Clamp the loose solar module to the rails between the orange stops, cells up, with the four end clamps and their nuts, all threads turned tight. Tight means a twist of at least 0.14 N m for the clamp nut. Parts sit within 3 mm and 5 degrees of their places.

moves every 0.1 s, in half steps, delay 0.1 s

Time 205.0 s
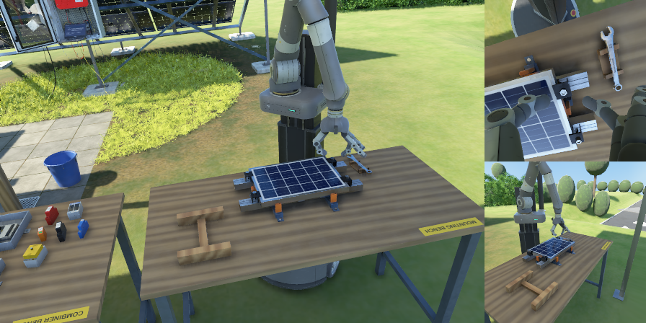C531 R581687569501600498599499486063t500458668i530622659m500545675r470621660e548529597

R544428426490500492500i500505496
R549434421488500493500i500503497r500501499
R549442419486500491500i500503497
R551448418483500490500
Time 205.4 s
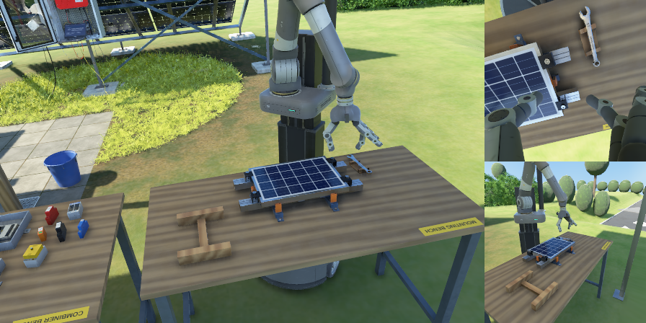C531 R590672554505599491599493486081t500446676i530624658m500550678r470624658e544525605

R544458426481500488500
R537468438478500487500
R526484455481500488500
R518500471486500491500r500502498
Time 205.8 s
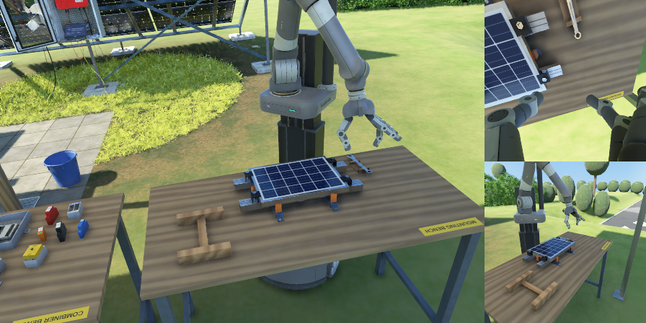C531 R601662536515596476598482488080t500447676i530625657m500550678r470623658e545525605

R508506484
R503504495
R500500500498500499500
R499500502
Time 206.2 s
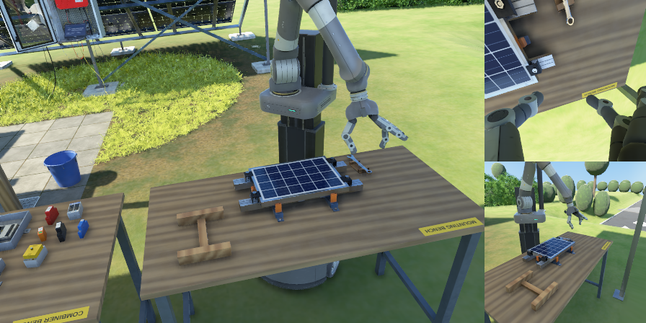C531 R603662533517594471597479489080t500447676i530625657m500550678r470623659e546526604

hold
hold
R500500500
hold
